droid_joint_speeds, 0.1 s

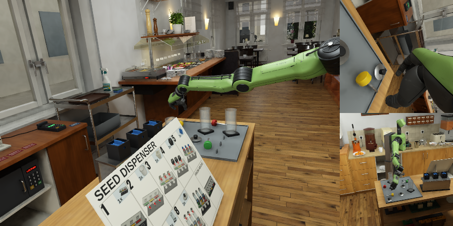R joints 44 61 27 -59 2, 326 -842 120, -54 -30 -79, 55 -84 -6, 33, tips 15 14 124, 15 80 126, 6 44 74, -10 40 66. Torso joints 744. Base. Camera 967 313 519, -42 -85 -30, -88 47 -8

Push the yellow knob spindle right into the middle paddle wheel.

[-0.01, -0.05, -0.13, 0.18, 0.03, 0.65, 0.000, 0.000, 0.000, 0.000, 0.000, 0.000, 0.000, 0.000, 0.000, 0.000, 0.000, 0.000, -0.001, 0.000, 0.000, 0.00]
